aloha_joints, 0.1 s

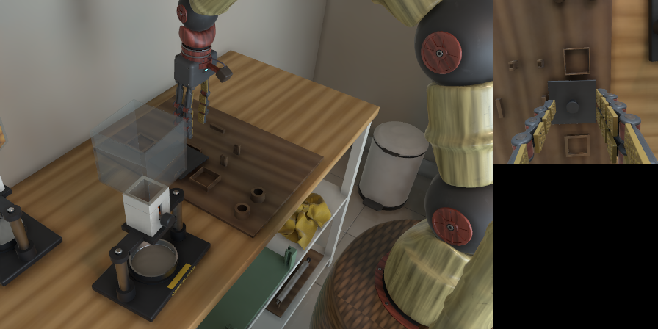R joints 7 25 29 79 2 44 -17, 672 -74 993, 4 2 -100, -14 99 2, 55. Torso joints 295. Camera -21 565 1674, 48 -59 -65, -74 -67 6
[0.128, 0.434, 0.511, 1.378, 0.041, 0.776, -0.291, 0.42, 0.295]

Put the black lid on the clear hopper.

[0.112, 0.576, 0.481, 1.252, 0.009, 0.808, -0.245, 0.42, 0.295]
